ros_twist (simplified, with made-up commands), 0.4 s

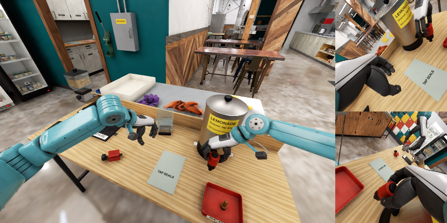R 509 -101 936, 0 1 -100, 5 100 1, 46, tips 15 16 124, 24 76 125, 6 77 125. L 488 182 1009, 0 1 -100, -90 43 0, 40, tips 15 -19 124, 24 -74 125, 7 -74 125. Base. Camera 144 19 1411, 80 18 -58, 22 -98 0

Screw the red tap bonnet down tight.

right_twist: {linear: {x: -0.001, y: 0.000, z: 0.002}, angular: {x: 0.01, y: 0.00, z: 0.11}}
right_gripper: {position: 0.045}
right_thumb: {thumb_x: 0.000, thumb_y: 0.000, thumb_z: 0.000}
right_index: {index_x: 0.000, index_y: 0.000, index_z: 0.000}
right_middle: {middle_x: 0.000, middle_y: 0.000, middle_z: 0.000}
left_twist: {linear: {x: 0.000, y: 0.000, z: 0.000}, angular: {x: 0.00, y: 0.00, z: 0.00}}
left_gripper: {position: 0.040}
left_thumb: {thumb_x: 0.000, thumb_y: 0.000, thumb_z: 0.000}
left_index: {index_x: 0.000, index_y: 0.000, index_z: 0.000}
left_middle: {middle_x: 0.000, middle_y: 0.000, middle_z: 0.000}
cmd_vel: {linear: {x: 0.000, y: 0.000}, angular: {z: 0.000}}
